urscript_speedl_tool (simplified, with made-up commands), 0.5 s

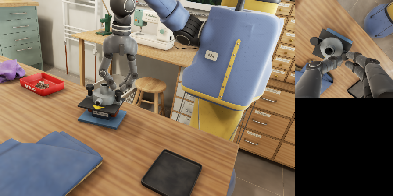R -65 333 713, 0 100 1, 98 0 20, 9, tips 0 -16 176, 15 16 179, -15 15 178. Camera 1285, 5 46 88, 99 -11 0

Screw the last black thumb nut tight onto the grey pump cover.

speedl(in_tool([-0.007, 0.001, -0.002, 0.01, 0.01, -1.84]), a=5)
rq_move(241)
set_thumb([0.000, 0.000, 0.000])
set_index([0.000, 0.000, 0.000])
set_middle([0.000, 0.000, 0.000])
